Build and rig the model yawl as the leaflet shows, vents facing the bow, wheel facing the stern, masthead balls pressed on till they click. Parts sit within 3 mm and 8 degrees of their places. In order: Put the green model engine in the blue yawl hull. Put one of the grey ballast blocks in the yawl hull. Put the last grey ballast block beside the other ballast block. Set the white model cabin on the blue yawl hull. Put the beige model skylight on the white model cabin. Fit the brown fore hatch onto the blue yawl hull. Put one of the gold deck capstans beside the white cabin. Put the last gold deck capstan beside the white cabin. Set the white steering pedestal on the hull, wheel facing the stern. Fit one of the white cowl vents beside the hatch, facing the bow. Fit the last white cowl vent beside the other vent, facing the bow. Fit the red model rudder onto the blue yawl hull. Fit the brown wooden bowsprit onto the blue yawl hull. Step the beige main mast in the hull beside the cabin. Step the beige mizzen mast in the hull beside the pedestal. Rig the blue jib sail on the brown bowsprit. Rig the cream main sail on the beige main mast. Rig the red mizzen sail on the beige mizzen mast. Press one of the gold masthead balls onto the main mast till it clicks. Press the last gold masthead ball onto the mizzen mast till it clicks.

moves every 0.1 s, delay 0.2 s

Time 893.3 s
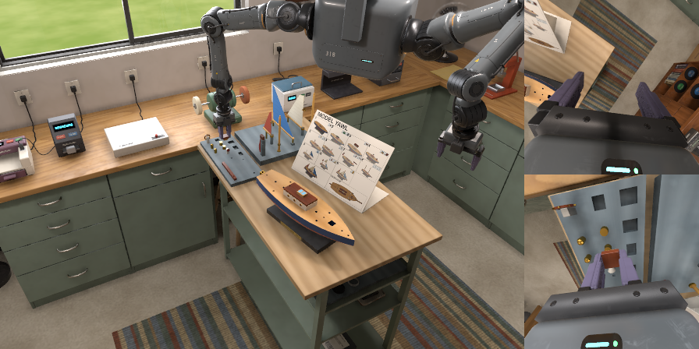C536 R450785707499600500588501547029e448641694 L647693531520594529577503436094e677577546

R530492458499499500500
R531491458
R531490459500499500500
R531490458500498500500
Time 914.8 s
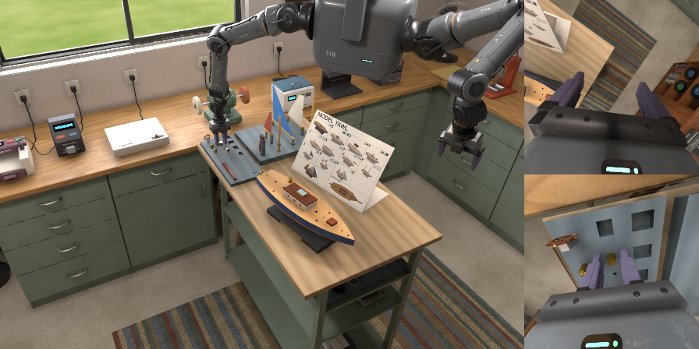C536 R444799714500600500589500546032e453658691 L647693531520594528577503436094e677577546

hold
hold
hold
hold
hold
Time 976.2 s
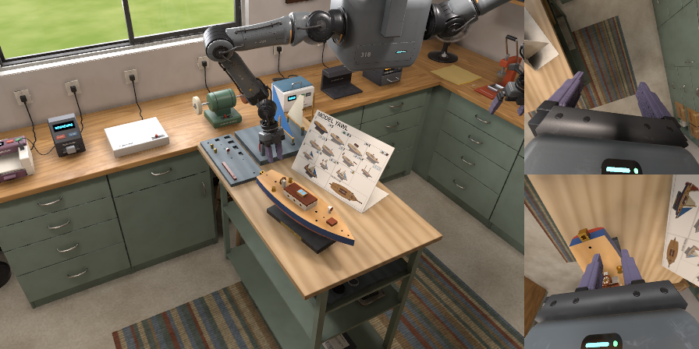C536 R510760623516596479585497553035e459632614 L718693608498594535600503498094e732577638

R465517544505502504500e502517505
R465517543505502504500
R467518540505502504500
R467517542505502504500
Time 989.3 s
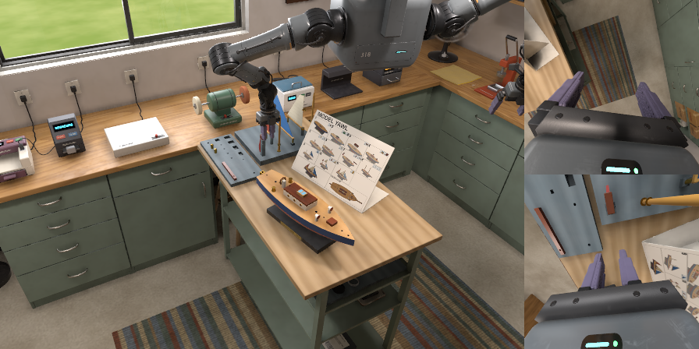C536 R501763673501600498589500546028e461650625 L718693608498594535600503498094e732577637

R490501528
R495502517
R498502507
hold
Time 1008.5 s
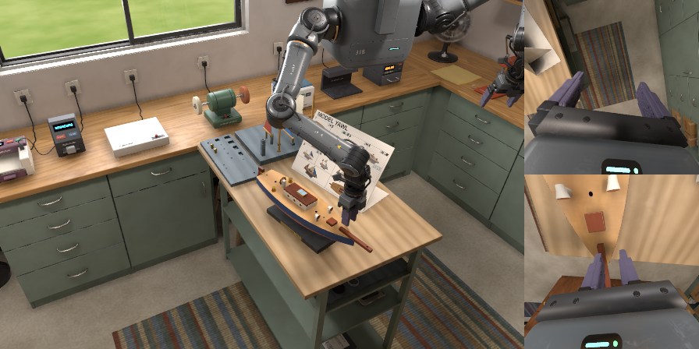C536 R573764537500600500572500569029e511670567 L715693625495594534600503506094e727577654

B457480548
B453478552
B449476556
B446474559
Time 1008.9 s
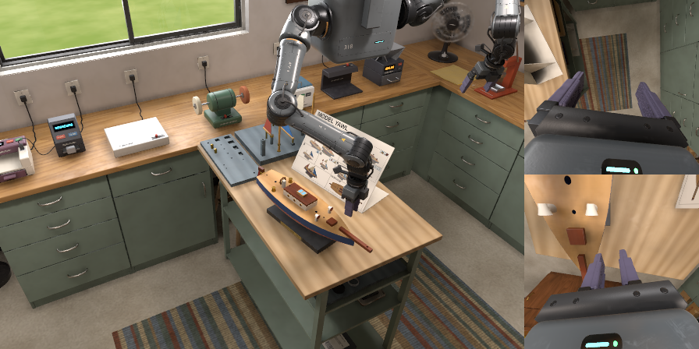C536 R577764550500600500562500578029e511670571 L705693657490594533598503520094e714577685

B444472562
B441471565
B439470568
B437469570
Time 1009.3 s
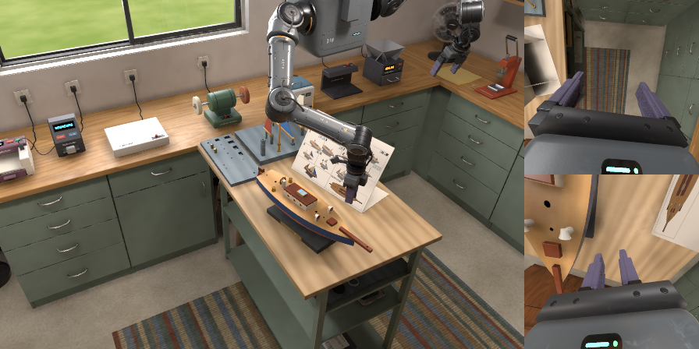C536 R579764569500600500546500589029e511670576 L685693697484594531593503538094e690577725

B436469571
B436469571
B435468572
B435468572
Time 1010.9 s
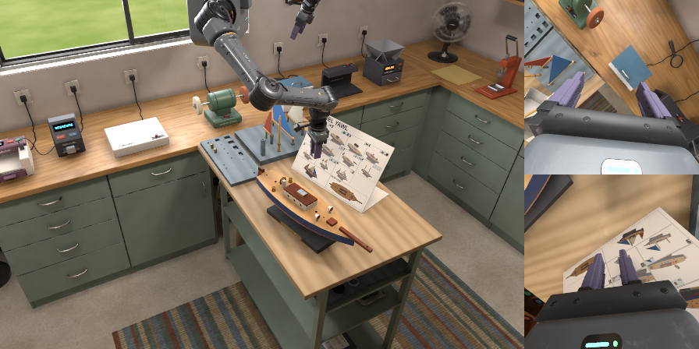C536 R551764640500600500469500595029e498670596 L534693805467594510538503592094e515577829

B476489526
B481492520
B487495514
B492497509
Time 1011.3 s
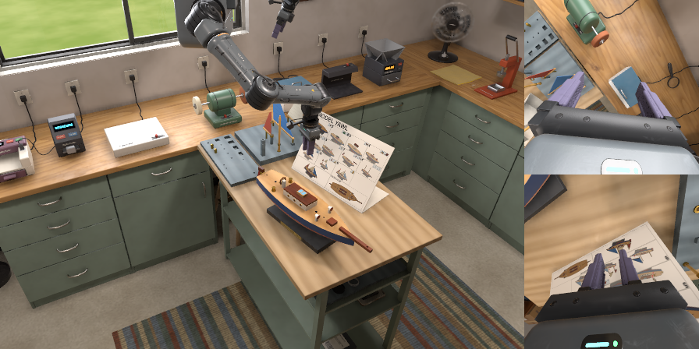C536 R544764646500600500461500592029e495670598 L511693809466594507529503596094e488577831

hold
hold
hold
hold
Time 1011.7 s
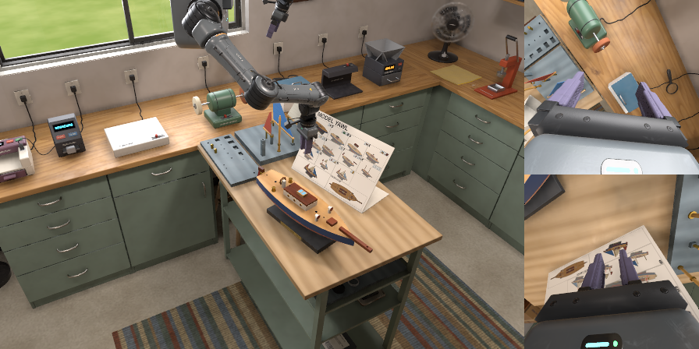C536 R543764647500600500458500591029e495670598 L506693810466594507527503596094e481577831

hold
hold
R501496505
R502492511500498500500
R503488518500493500500e513491507
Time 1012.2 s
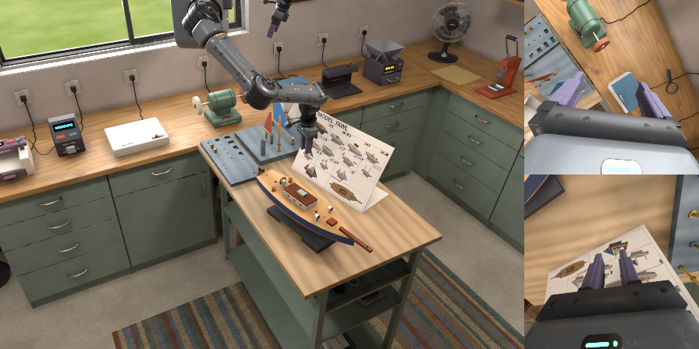C536 R543764647500600500459500591029e495670598 L506693810466594507527503596094e481577831

R503485522500487500500e520482509
R503482526500484500500e523478512
R503481526500484500500e524476514
R502479526500484500500e523475514
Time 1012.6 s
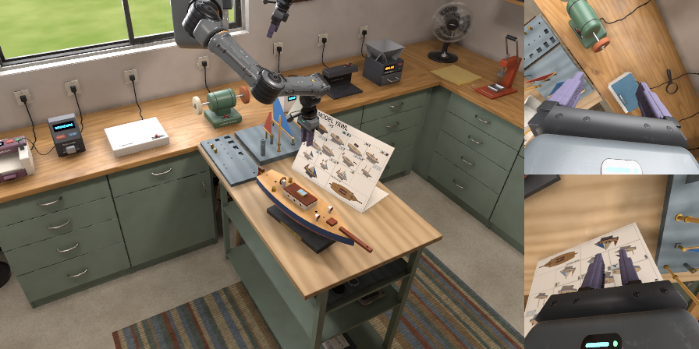C536 R544758656500600500446500584029e500666601 L506693810466594507527503596094e481577831

R502478524500484500500e521474515
R501478523500483501500e520471515
R500478522500483501500e519471516
R500478521500484500500e515475515
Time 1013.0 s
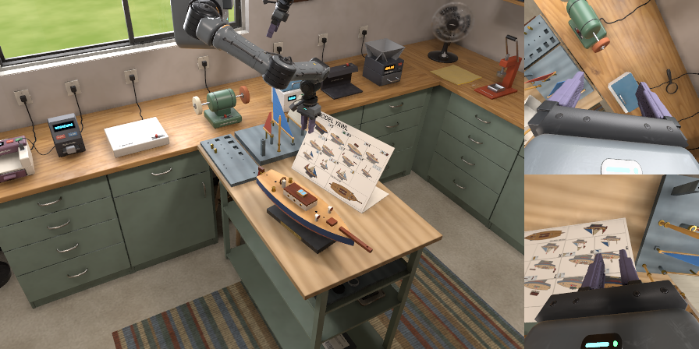C536 R545749667501600500427501568029e510655607 L506693810466594507527503596094e481577831

R501479521500484500500e514475517
R502480522500484501500e512479518
R502480524500484500500e510485519
R503482526500484500500e510484522
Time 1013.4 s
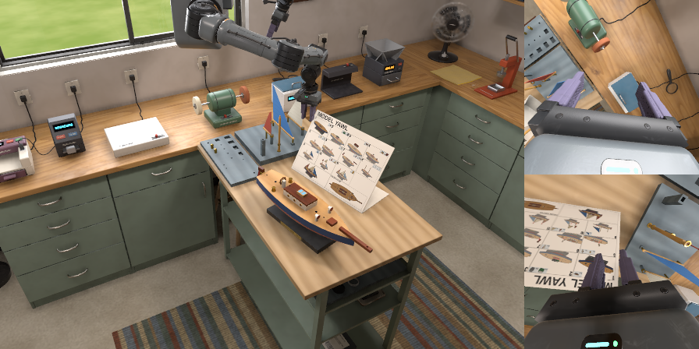C536 R546739676500600500412500548029e517643614 L506693810466594507527503596094e481577831

R505484528500484500500e511479527
R507485532500484500500e510482532
R508486535500484500500e508487534
R509489538500486500500e506493537
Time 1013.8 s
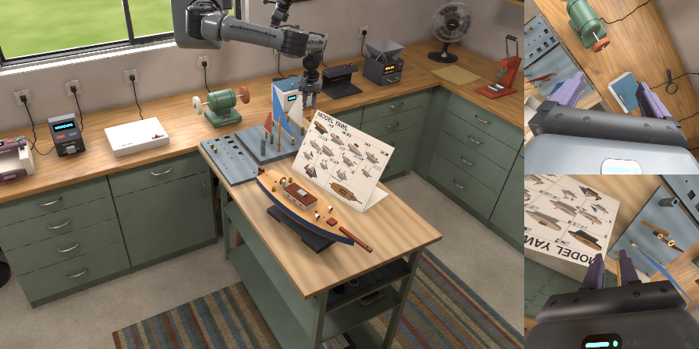C536 R548731688501600500403501525029e522635624 L506693810466594507527503596094e481577831

R511491540500489500500e504489542
R511493542501493500500e503486546
R512495540e500492544
R509499530500500500500
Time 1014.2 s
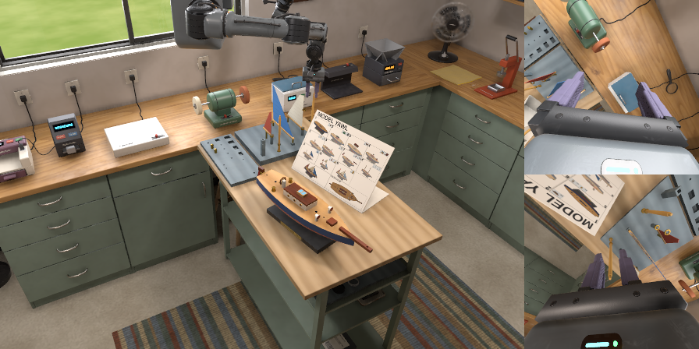C536 R552727706500600500400500505029e525630641 L506693810466594507527503596094e481577831

R505501518
R503501508
hold
hold
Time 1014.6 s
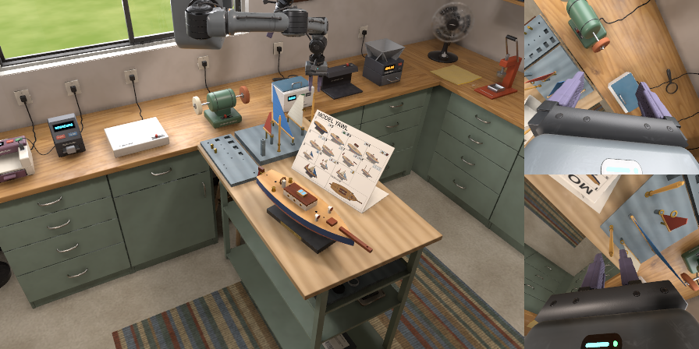C536 R555726716500600500400500504029e525628656 L506693810466594507527503596094e481577831

hold
hold
R500504500
R500510500
R499518500
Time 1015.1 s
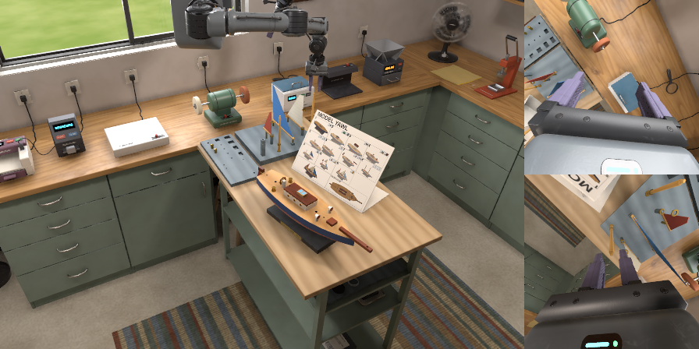C536 R556727717500600500400500504029e524629657 L506693810466594507527503596094e481577831

R500524500
R500527500
R500527500
R500523499
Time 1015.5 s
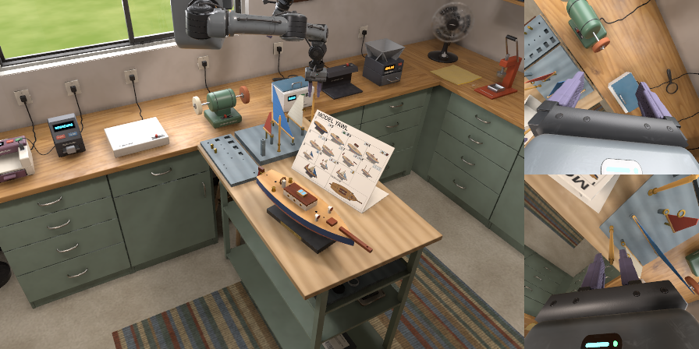C536 R556735717500600500400500504029e524633659 L506693810466594507527503596094e481577831

R500517500
R500512500
R500509500
R500505500
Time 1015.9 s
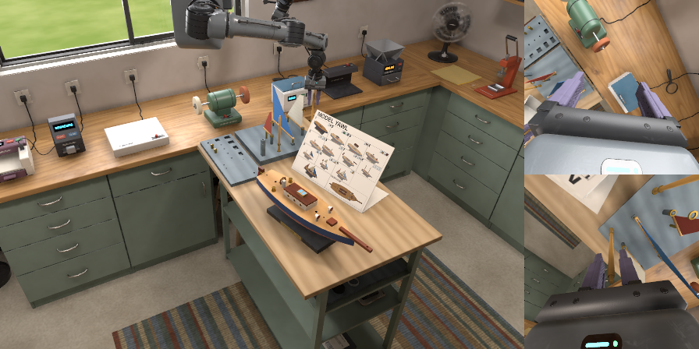C536 R556744717500600500400500504029e522640661 L506693810466594507527503596094e481577831

hold
hold
R500500500500500500471
hold
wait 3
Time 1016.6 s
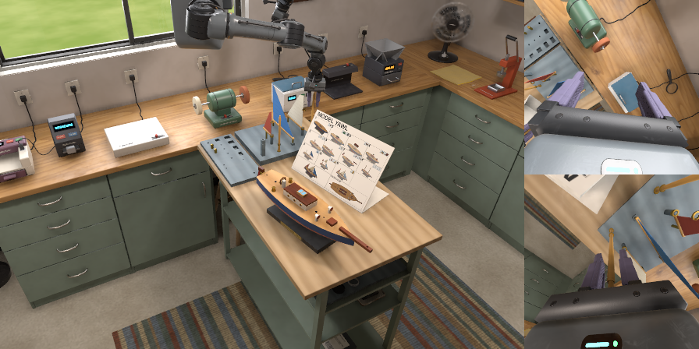C536 R556746717500600500400500504029e522641662 L506693810466594507527503596094e481577831

hold
hold
hold
hold
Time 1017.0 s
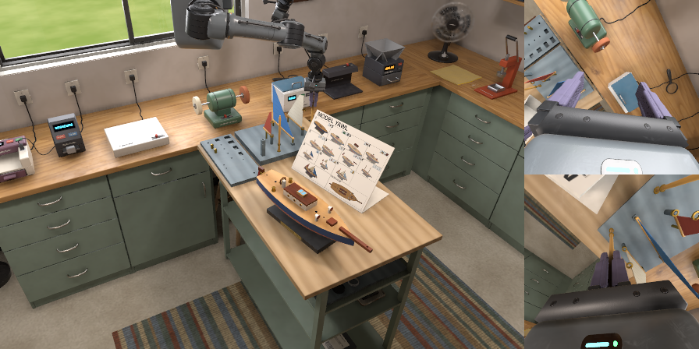C536 R556746717500600500400500504009e522641662 L506693810466594507527503596094e481577831

hold
R500494500
R500487500
R501480500
R499475498e504482491
R490472491e506477481
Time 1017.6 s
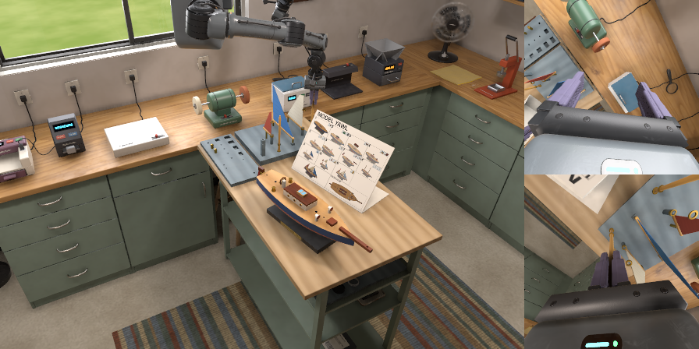C536 R556742717500600500400500504009e522640661 L506693810466594507527503596094e481577831

R481472482e506478468
R474476472500498501500
R471479464500497501500
R472481458500497501500
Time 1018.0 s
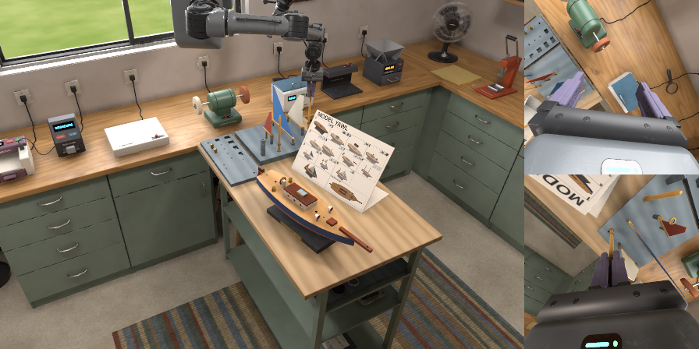C536 R550730712501600500400501504009e525631652 L506693810466594507527503596094e481577831

R476481456
R480482454500498500500
R483482452500497500500
R487482451e484484452
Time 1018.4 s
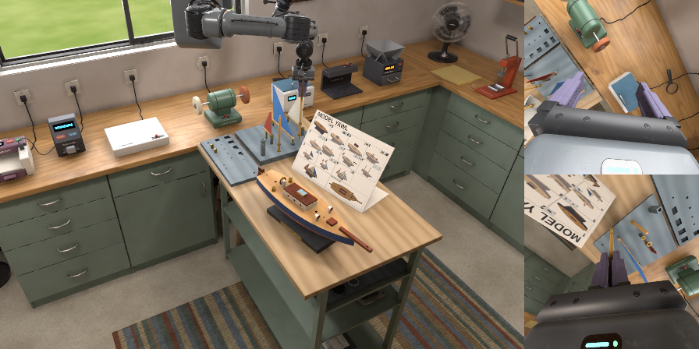C536 R538722693500600501400500500009e524625630 L506693810466594507527503596094e481577831

R491482450499498501500e481480455
R495483449499498501500e478474459
R497484449500498501500e474476459
R501484449500498500500e471484459
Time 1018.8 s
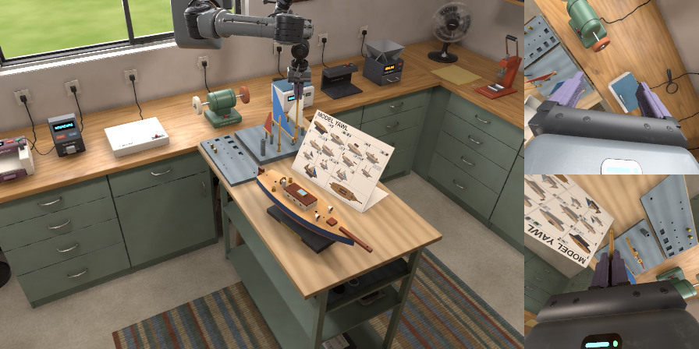C536 R533714672500600500400500496009e517618608 L506693810466594507527503596094e481577831

R502486449e470491462
R505487449500498500500e469494466
R507488448e468495469
R509489448499498500500
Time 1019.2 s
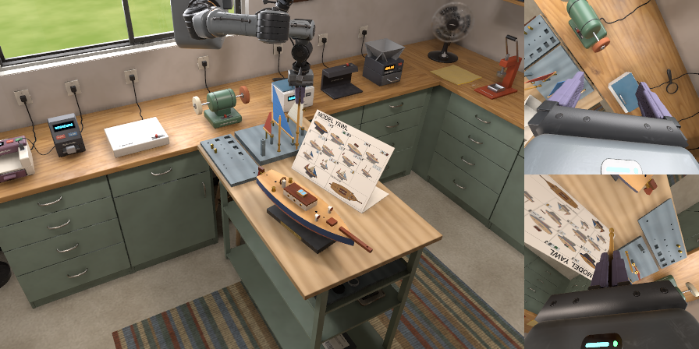C536 R533707649500600501400500494009e504610590 L506693810466594507527503596094e481577831

R510490448
R511491449500498500500
R512492449
R513495449499498500500e481499488
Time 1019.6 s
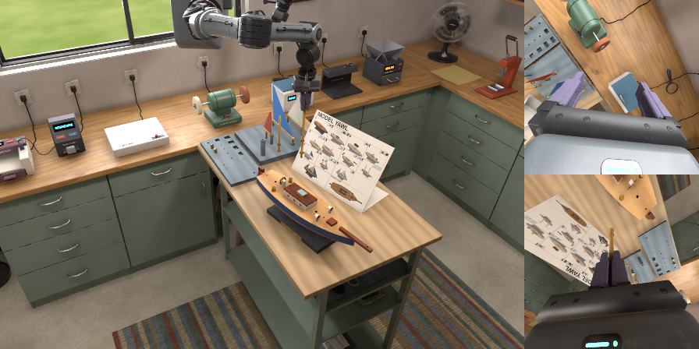C536 R537702626500600500400500491009e490609578 L506693810466594507527503596094e481577831

R513496448499498500500
R513497448500498500500
R512500448500498500500
R511503448499498500500
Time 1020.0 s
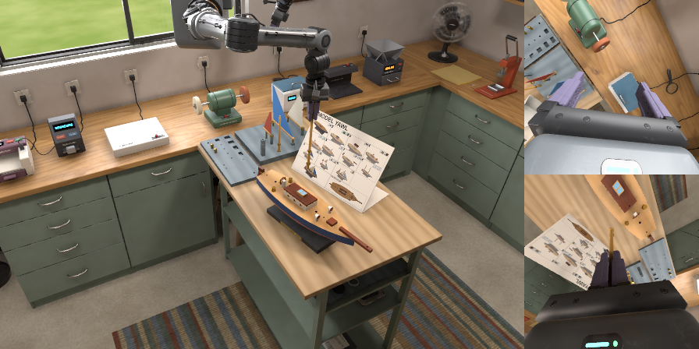C536 R542700603500600501401500488009e481609572 L506693810466594507527503596094e481577831

R510505448499497500500e497501498
R509508449
R506511450
R502516455
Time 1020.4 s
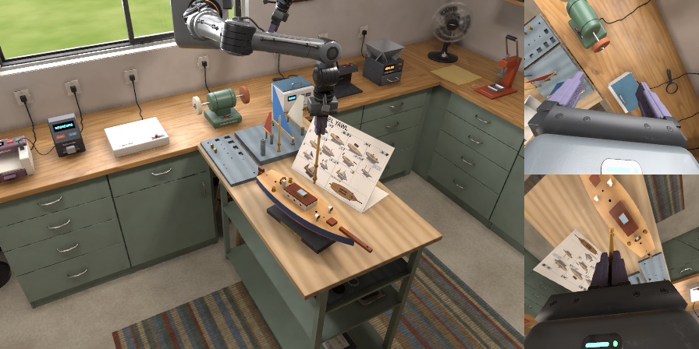C536 R547701580499600501401500484009e478611570 L506693810466594507527503596094e481577831

R499519461
R498517475
R498513488
R499507496
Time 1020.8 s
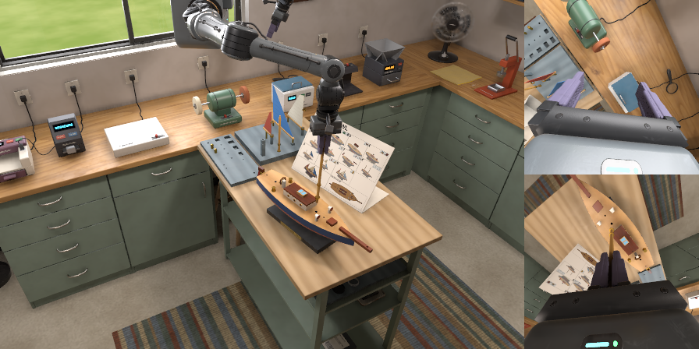C536 R547708561499600501401499484009e479614570 L506693810466594507527503596094e481577831

hold
R500500500
hold
hold
hold
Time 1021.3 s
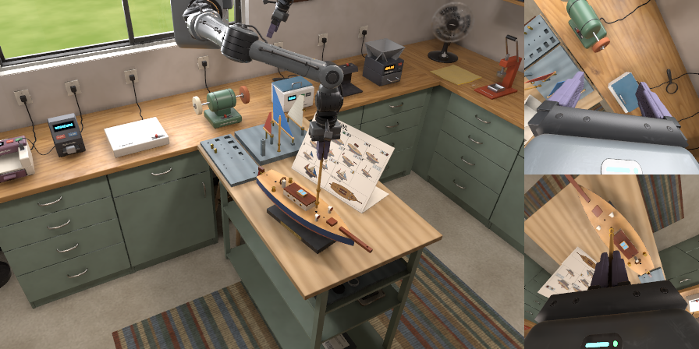C536 R547711559500600500401500484009e479616570 L506693810466594507527503596094e481577831

hold
R501504500
R501507501
R500509501
R500509501
R501507500
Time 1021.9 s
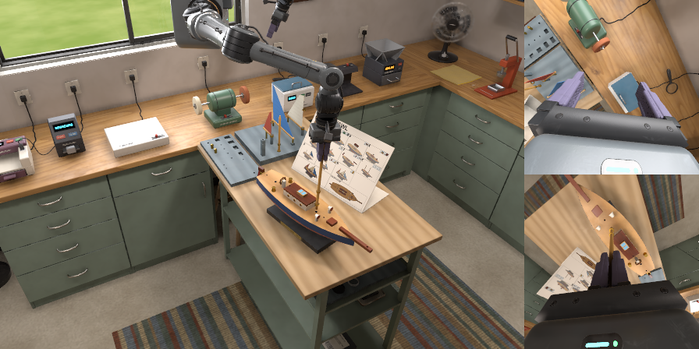C536 R547713559500600500401500484009e479616570 L506693810466594507527503596094e481577831

R501505500
R500505500e498506498
R500505500e498507498
hold
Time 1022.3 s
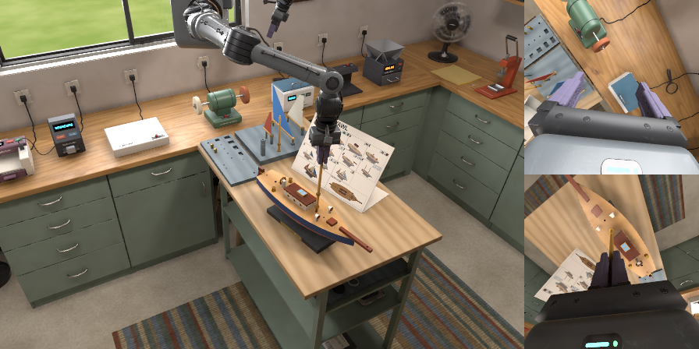C536 R547716559500600500401500484009e480618570 L506693810466594507527503596094e481577831

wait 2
R500500500
R500501500
R500504500
R500508500
